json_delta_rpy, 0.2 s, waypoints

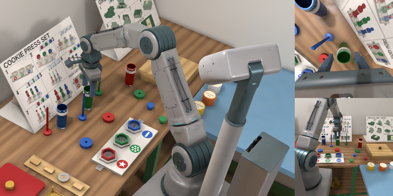R 616 -116 101, 0 -1 -100, 92 -40 0, 62. Base. Camera -344 1019 1367, 39 -65 -65, -78 -61 13

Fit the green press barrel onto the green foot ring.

{"arm": {"position": {"x": -0.1, "y": 0.0, "z": -19.9}, "rotation": {"roll": 0.0, "pitch": 0.0, "yaw": 0.2}}, "base": {"forward": 0.1, "left": 0.0, "turn_left": 0.0}}
